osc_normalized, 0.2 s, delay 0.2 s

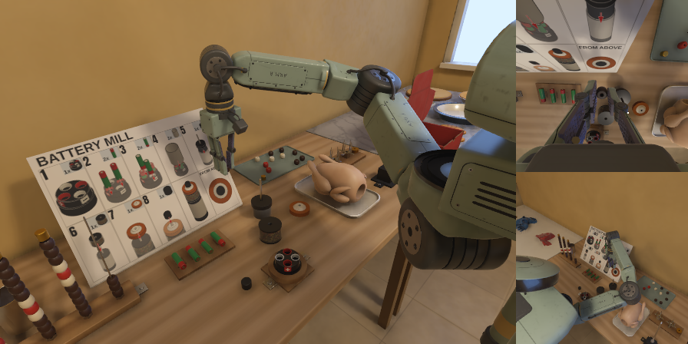R 710 74 162, 6 0 -100, 1 -100 1, 18. Base. Camera 153 421 510, 67 -55 -50, -65 -75 -5

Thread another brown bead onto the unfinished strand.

[-0.063, 0.274, 0.095, 0.001, -0.018, -0.001, 0.75, 0.000, 0.000, 0.000]
